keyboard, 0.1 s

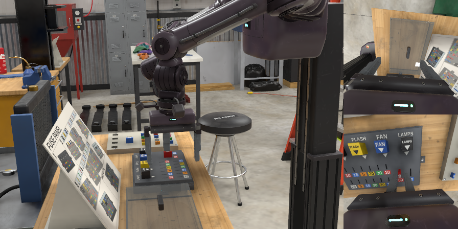R -33 511 1458, 0 100 0, -10 0 100, 19. L -8 402 1061, 0 100 0, -99 0 -10, 110. Base. Camera 565, -1 26 96, 100 3 0

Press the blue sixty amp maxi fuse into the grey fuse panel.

R> a10 r2 w14
